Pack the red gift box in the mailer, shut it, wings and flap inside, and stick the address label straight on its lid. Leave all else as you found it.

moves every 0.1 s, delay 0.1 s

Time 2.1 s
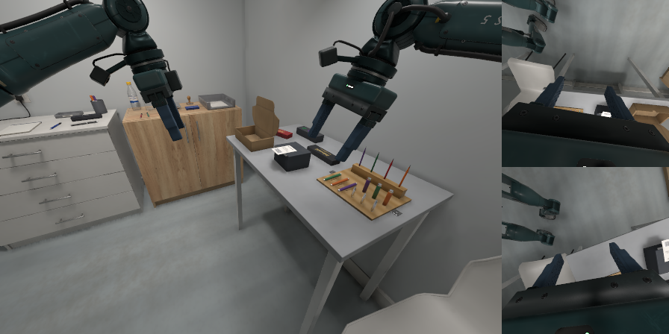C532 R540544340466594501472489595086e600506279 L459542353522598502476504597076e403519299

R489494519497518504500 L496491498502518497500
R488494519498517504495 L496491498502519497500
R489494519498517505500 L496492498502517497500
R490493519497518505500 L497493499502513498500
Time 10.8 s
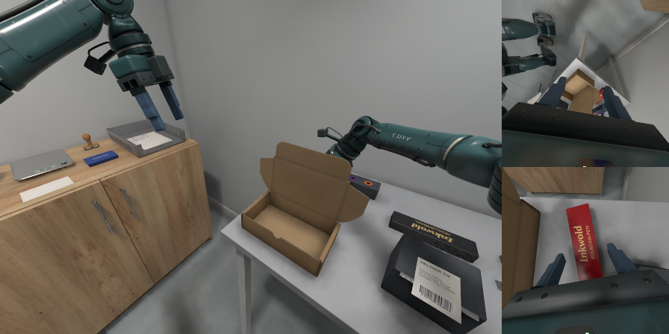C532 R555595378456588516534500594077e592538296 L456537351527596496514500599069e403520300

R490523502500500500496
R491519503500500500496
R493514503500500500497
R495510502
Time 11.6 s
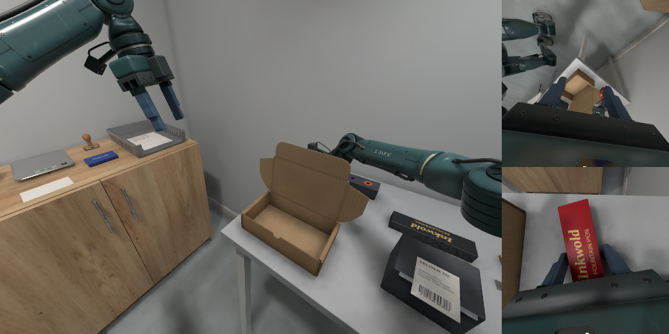C532 R550606380456588517535499594064e588544298 L456536351527596496514500599069e403520300

hold
R497505498498499501496
hold
R497505498499499501496
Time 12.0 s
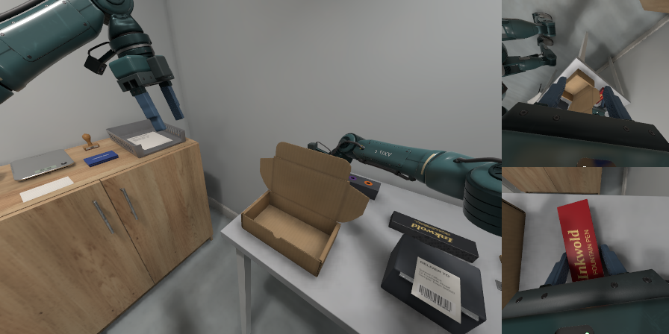C532 R550606380457588518535499594057e588544298 L456537351527596496514500599069e403520300

hold
R497505497498499500496
hold
hold
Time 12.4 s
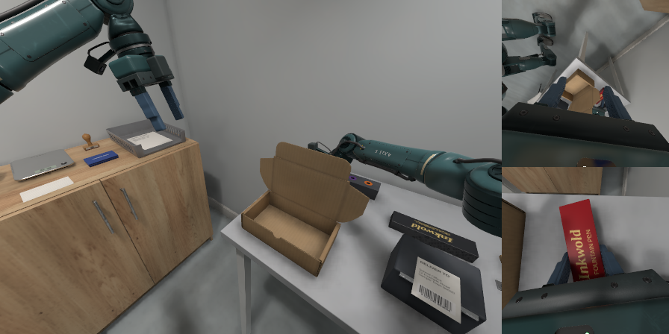C532 R550606380456588518535498594052e588544298 L456536351527596496514500599069e403520300

R497505498498500501496
hold
hold
R498496498
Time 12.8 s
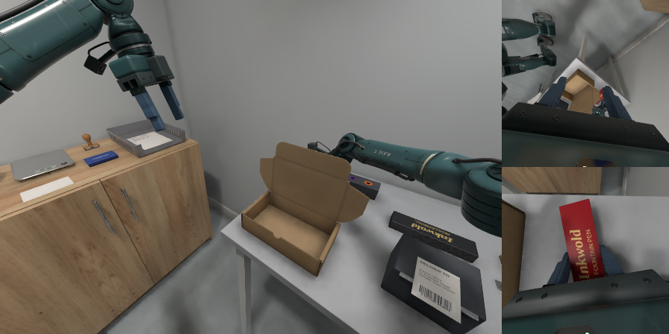C532 R550606380456588518536499593051e588544298 L456536351527596496514500599069e403520300

R498486497
R499471500500499500500
R500461500
R500458500
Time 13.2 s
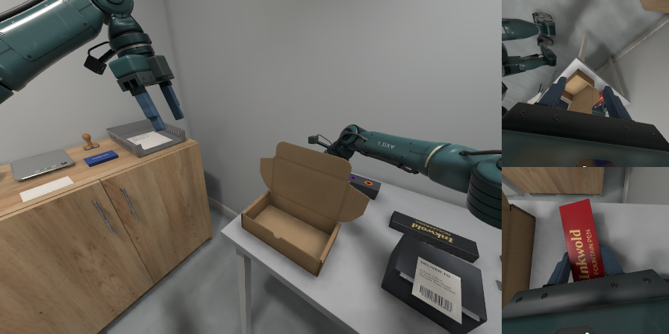C532 R549598380456588516534500594051e588541298 L456536351527596496514500599069e403520300

R501459500
R501459500e495479498
R500459500e493479498
R499459499
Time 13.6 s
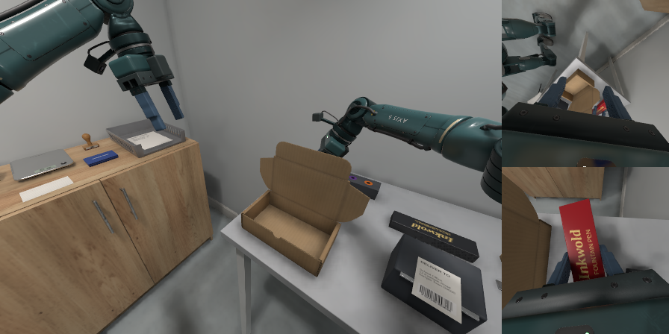C532 R550580379456588516534500594051e588532297 L456536351527596496514500599069e403520300

R498458498
R497456496
R495453494
R493451492
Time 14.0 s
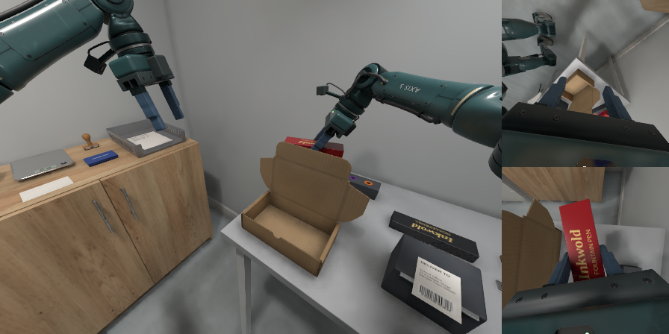C532 R549562378456588516535500594051e585524296 L456536351527596496514500599069e403520300

R492451491
R494458492
R495469494
R497483497
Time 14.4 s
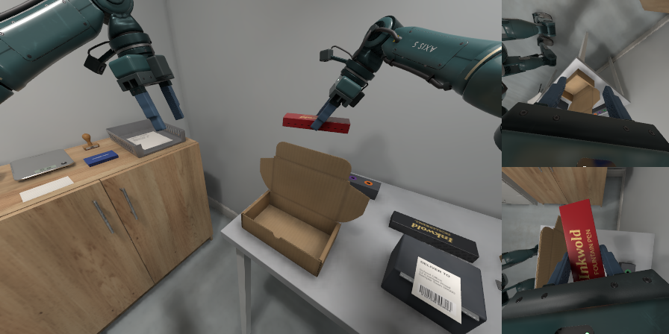C532 R546542375456588517535500594051e580516294 L456536351527596496514500599069e403520300

hold
R501500500
hold
hold
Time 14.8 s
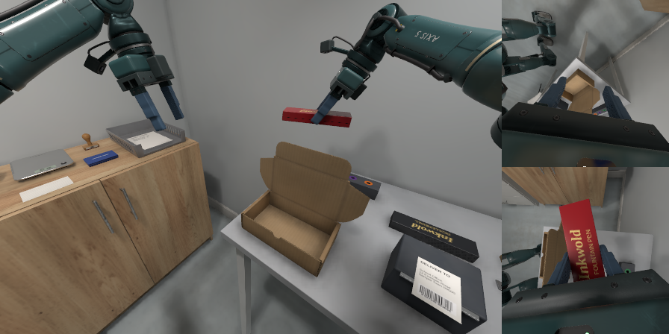C532 R545540374456588516535500594051e578514294 L456536351527596496514500599069e403520300

B499502496
R500500500 B499507490
B498513483
B497518477
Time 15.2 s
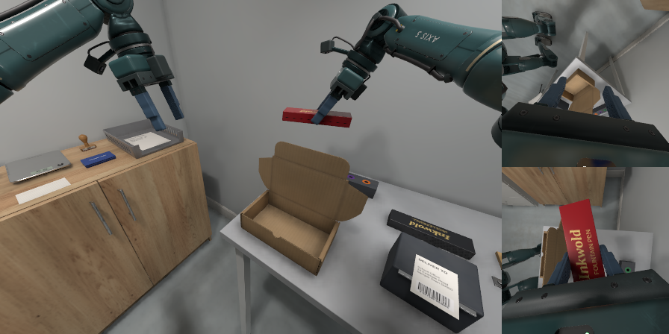C532 R545540374456588517535500594051e578514295 L456536351527596496514500599069e403520299

B496523470
B496527464
B496530459
B496533456
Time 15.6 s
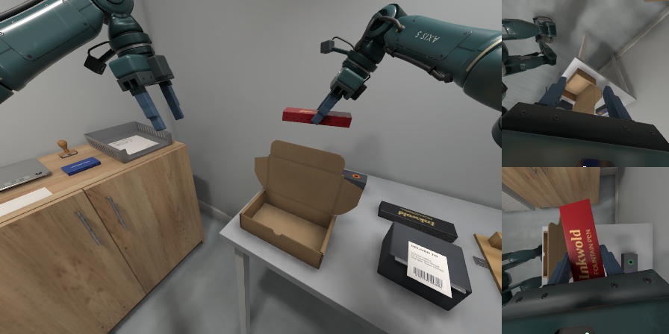C532 R545540374456588517535500594051e578514295 L456536351527596496514500599069e403520299

B496535453
B495537451
B495537450
B495537450
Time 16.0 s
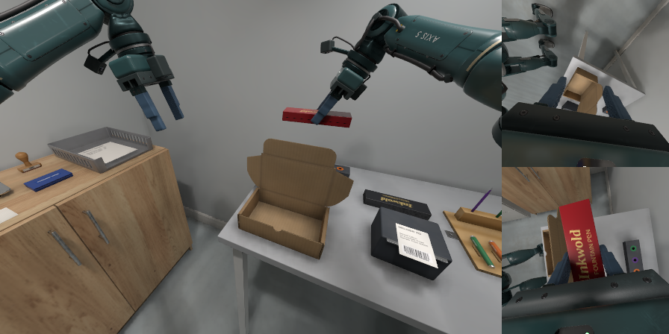C532 R545540374456588517535500594051e579514296 L456536351527596496514500599069e404520298

B495536451
B495535453
B496533456
B496530460
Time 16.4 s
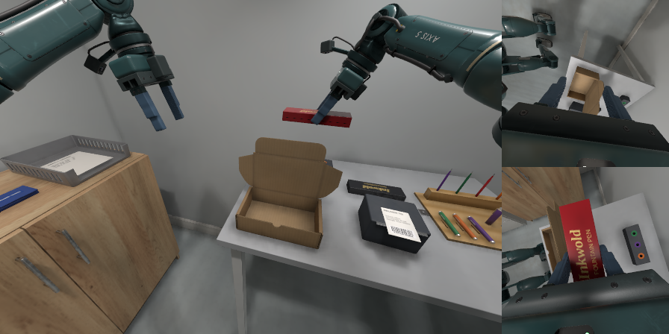C532 R545540374456588517535500594051e579514296 L456536351527596496514500599069e404520299

B496526465
B497522470
B498517476
B498512483
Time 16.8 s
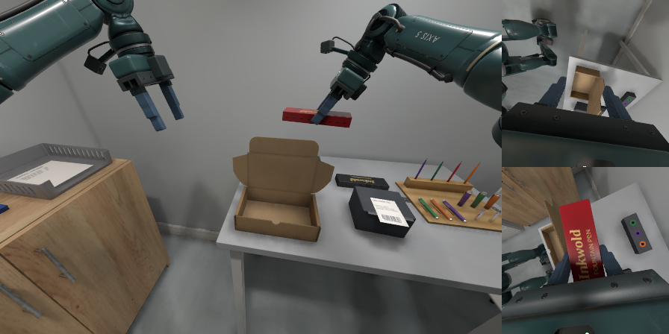C532 R545540374456588517535500594051e578514295 L456536351527596496514500599069e403520299

B499507491
hold
hold
hold
